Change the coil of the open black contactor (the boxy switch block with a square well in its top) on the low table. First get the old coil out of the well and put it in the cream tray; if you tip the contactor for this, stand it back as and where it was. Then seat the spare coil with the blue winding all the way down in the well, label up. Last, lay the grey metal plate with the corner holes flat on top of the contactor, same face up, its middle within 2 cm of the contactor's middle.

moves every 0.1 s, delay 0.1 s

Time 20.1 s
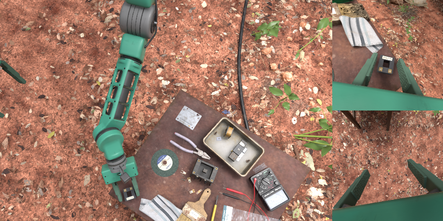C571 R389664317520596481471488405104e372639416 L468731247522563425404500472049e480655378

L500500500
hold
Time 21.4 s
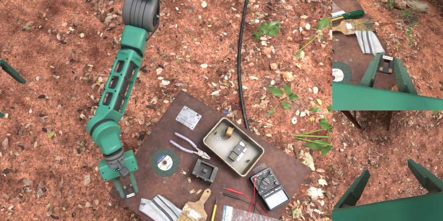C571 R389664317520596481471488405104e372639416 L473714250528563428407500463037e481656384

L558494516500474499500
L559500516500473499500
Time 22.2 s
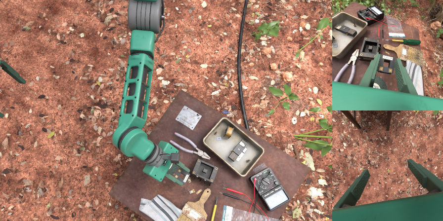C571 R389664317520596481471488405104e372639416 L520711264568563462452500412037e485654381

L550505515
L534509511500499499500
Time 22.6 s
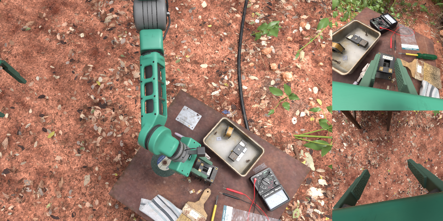C571 R390664317520596481471488405104e372639416 L538714269571562467458500409037e488655382

L499505499
hold
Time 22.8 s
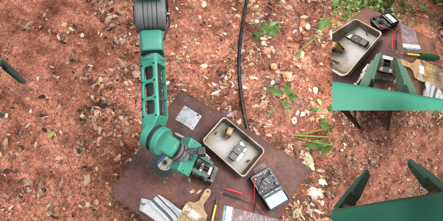C571 R389664317520596481471488405104e372639416 L538716269571562467458500409037e488655382

hold
hold
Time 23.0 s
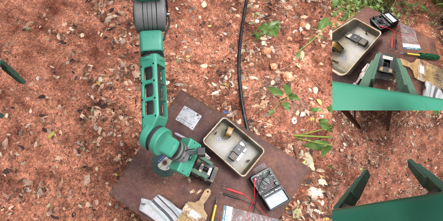C571 R389664317520596481471488405104e372639416 L538716269571562467458500409037e488655382

hold
hold
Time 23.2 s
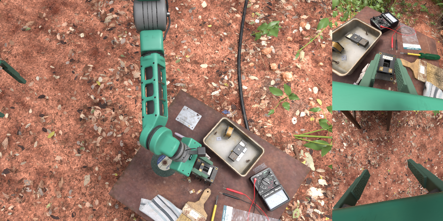C571 R389664317520596481471488405104e372639416 L538716269571562467458500409037e488655382

hold
hold
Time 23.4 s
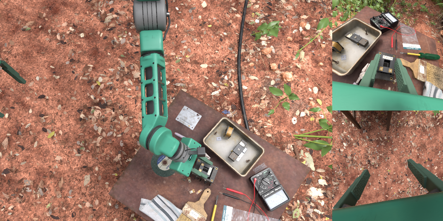C571 R389664317520596481471488405104e372639416 L538716269571562467458500409037e488655382

L501502499
L502503498
L502504498
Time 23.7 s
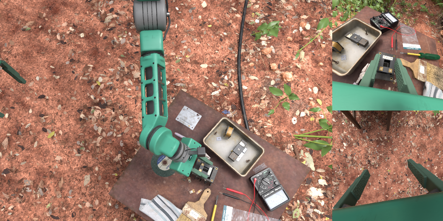C571 R389664317520596481471488405104e372639416 L538717269571562467458500409037e488655382

L502504499
L501505500
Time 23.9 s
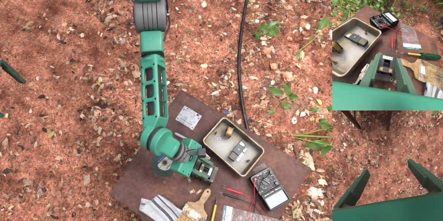C571 R389664317520596481471488405104e372639416 L538718269571562467458500409037e488655381

L500505500
L500506500
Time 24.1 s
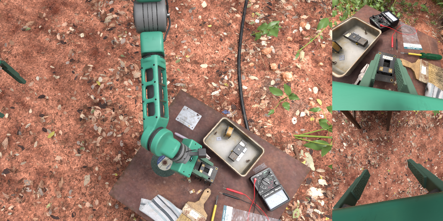C571 R389664317520596481471488405104e372639416 L539719269571562467458500409037e488655381

L500506500
L500505500
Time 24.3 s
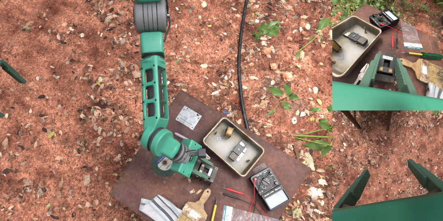C571 R389664317520596481471488405104e372639416 L538720269571562467458500409037e488655380

L500504500500500500510
L500503500500500500508
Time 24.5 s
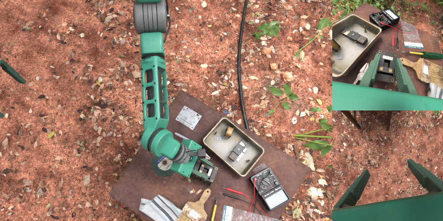C571 R389664317520596481471488405104e372639416 L538721269571562467458500409037e488655380

hold
hold
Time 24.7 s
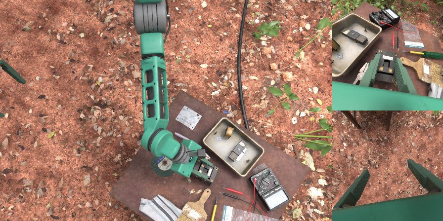C571 R389664317520596481471488405104e372639416 L538722269571562467458500409037e488655380

hold
hold
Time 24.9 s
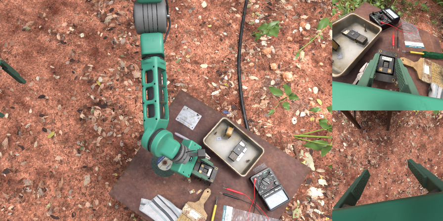C571 R389664317520596481471488405104e372639416 L538722269571562467458500409045e488655380

hold
hold
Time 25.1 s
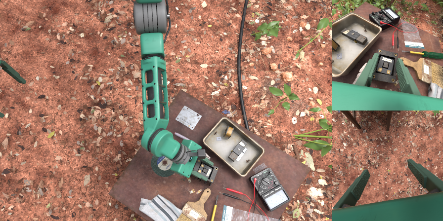C571 R389664317520596481471488405104e372639416 L538722269571562467458500409045e488655380

L498493500
L496485503500500501534
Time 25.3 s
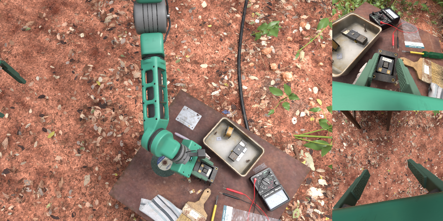C571 R389664317520596481471488405104e372639416 L538722269571562467458500409045e488655380

Re500499500 L492480515500502501500e498507525
L489483530501503501500
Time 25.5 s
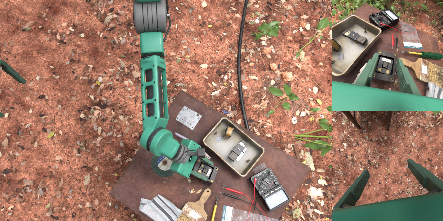C571 R389664317520596481471488405104e372639416 L538719269571562467458500409045e488655381

L487491545501505501500
L486500553501506502500
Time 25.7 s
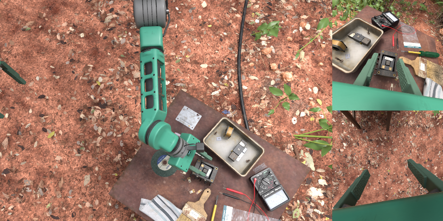C571 R389664317520596481471488405104e372639416 L535715274570563466456500410052e488657389

L486506556501506502500
L487505554501506501500
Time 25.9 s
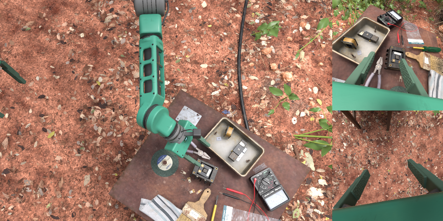C571 R389664317520596482471488405104e372639416 L532714285567564463452500412069e487658402

L487505553501505501500
L486506554501505501500
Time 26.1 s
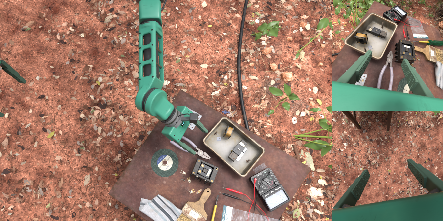C571 R389664317520596482471488405104e372639416 L530715297565565461448500414079e487657415

L486508554501503501500
L487511550
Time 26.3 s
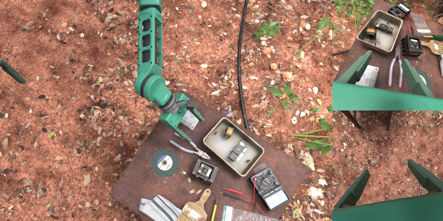C571 R389664317520596481471488405104e372639416 L527716308563566459445500416079e487654426

L491515534
L496517517500500500500
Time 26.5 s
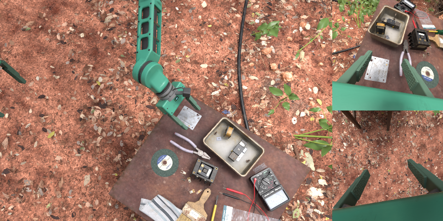C571 R389664317520596482471488405104e372639416 L524719319562567458444500417079e489650436

L499514504
L500508500
